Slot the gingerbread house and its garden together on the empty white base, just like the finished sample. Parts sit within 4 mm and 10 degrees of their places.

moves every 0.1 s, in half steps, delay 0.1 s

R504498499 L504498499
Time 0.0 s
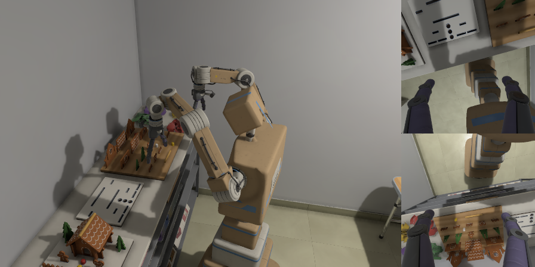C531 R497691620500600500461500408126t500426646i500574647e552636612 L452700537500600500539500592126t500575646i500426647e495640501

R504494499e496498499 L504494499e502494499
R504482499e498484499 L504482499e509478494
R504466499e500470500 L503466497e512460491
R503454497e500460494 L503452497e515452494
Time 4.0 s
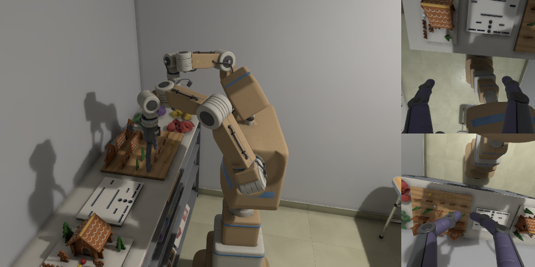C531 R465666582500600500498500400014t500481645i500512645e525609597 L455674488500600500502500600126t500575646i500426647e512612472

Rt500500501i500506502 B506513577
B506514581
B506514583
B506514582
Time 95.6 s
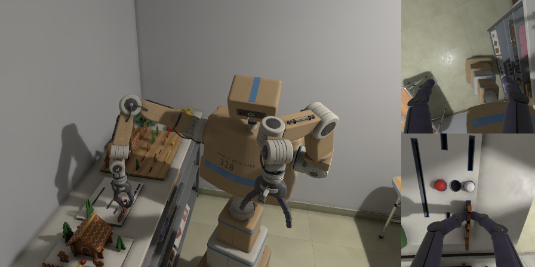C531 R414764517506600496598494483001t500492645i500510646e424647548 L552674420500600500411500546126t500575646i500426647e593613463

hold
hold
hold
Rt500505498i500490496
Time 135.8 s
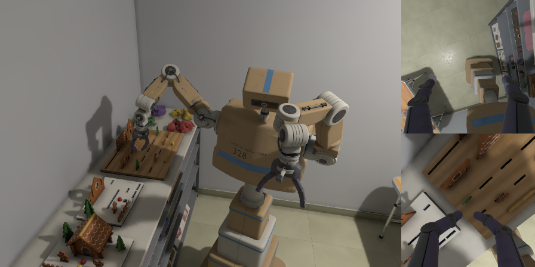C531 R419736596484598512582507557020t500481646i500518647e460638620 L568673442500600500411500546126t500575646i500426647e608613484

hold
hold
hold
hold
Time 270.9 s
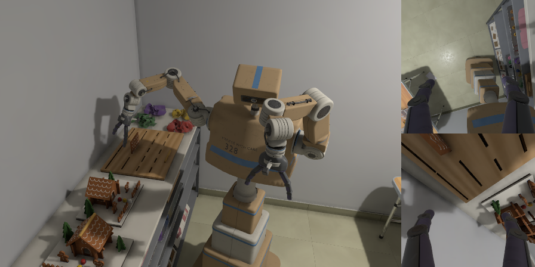C531 R389727604467592478558502418126t500426646i500574647e462651644 L559674447500600500411500546126t500575646i500426647e600613491

B543535500
B543536501
B542535501
B539531500
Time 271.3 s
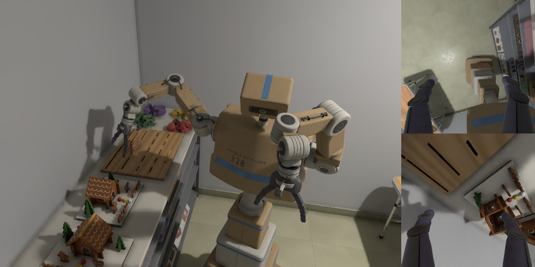C531 R394727580467592478558502419126t500426646i500574647e466651621 L565674423500600500411500546126t500575646i500426647e605613468

B534527500
B526521500
B517514500
R503498505 B507506500
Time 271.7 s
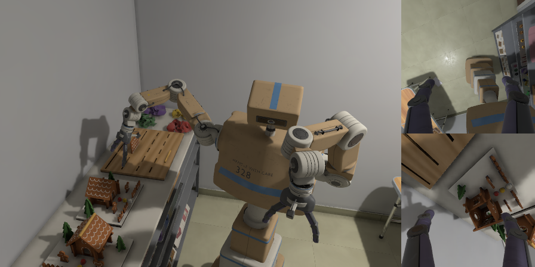C531 R398727563467592479558502418126t500426646i500574647e470651603 L568674406500600500411500546126t500575646i500426647e608613450

hold
hold
hold
hold
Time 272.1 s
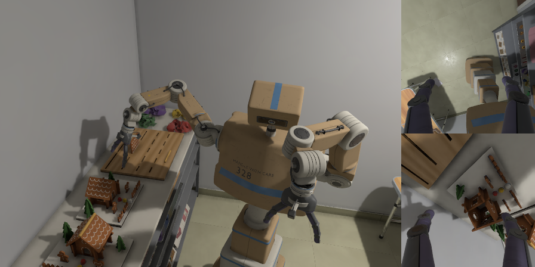C531 R398727563467592478558502418126t500426646i500574647e471651601 L568673406500600500411500546126t500575646i500426647e609613448

hold
hold
hold
hold
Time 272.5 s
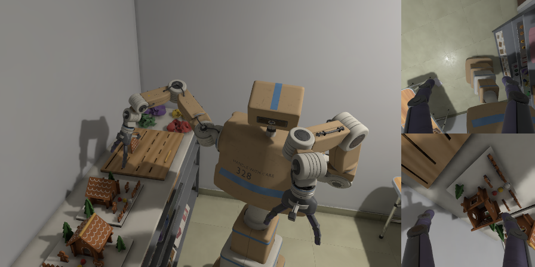C531 R398727562467592478558502418126t500426646i500574647e471651601 L568674405500600500411500546126t500575646i500426647e609613448

hold
R505498517500504500500
R506502538500510500500
R506506562498516501500
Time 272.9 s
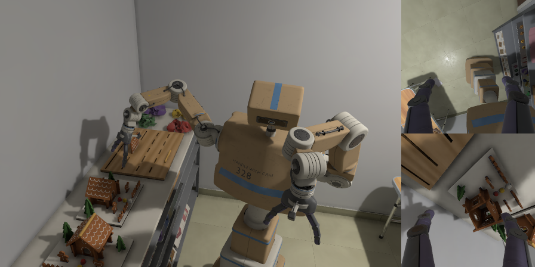C531 R398727565466592479556502417126t500426646i500574647e471651601 L568674405500600500411500546126t500575646i500426647e609613448

R507508581499522502500
R508510593501524502500
R508512599500526500500
R507512604500528500500
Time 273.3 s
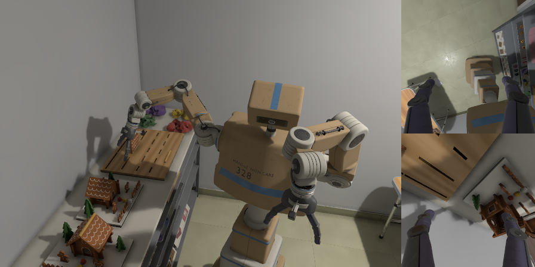C531 R399730584462591484542501409126t500426646i500574647e477652605 L568674406500600500411500546126t500575646i500426647e609613448

R507510604501528502500
R507510606501528502500
R509512603501528502500
R507512606501530502500
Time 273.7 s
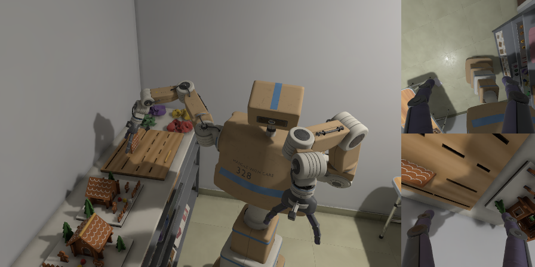C531 R399733607459591492522501402126t500426646i500574647e482654607 L568674406500600500411500546126t500575646i500426647e609613448

R506512602501528502500
R508514599501528502500
R508516599501528502500
R506518594500526500500
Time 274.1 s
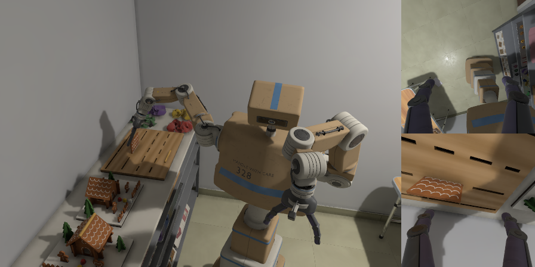C531 R400737630458591500500500400126t500426646i500574647e481658608 L568674406500600500411500546126t500575646i500426647e609613448

R505518581500522500500
R503518557502518501500
R503516534502512501500
R504508515
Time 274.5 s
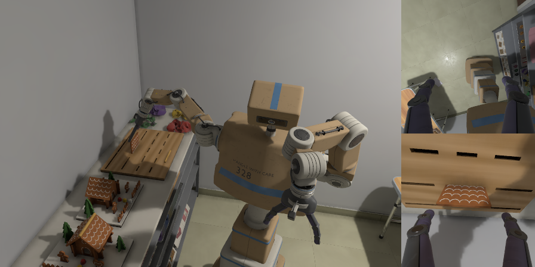C531 R401742645458590506485499401126t500426646i500574647e475665607 L568674406500600500411500546126t500575646i500426647e609613448

hold
R502498499
R502498499500502500500
hold
hold
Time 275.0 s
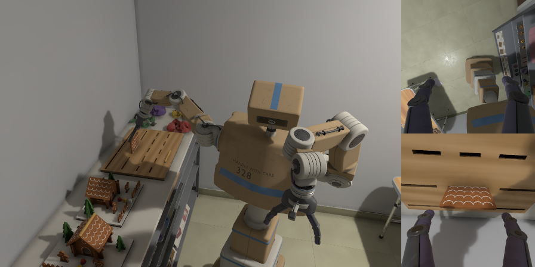C531 R401743647458590507484500401126t500426646i500574647e474666607 L568674406500600500411500546126t500575646i500426647e609613448

hold
hold
R504496499
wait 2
R502510499
R502524499502500499500
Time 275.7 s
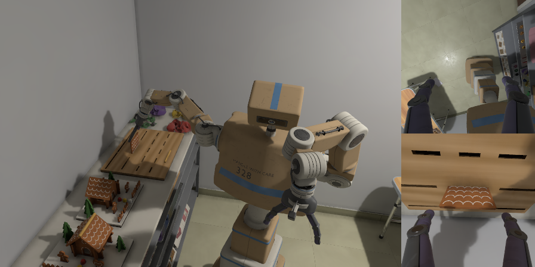C531 R401743646458591507483500401126t500426646i500574647e474666607 L568674406500600500411500546126t500575646i500426647e609613448

R502534501
R504536501500500500500
R504530499
R504522499
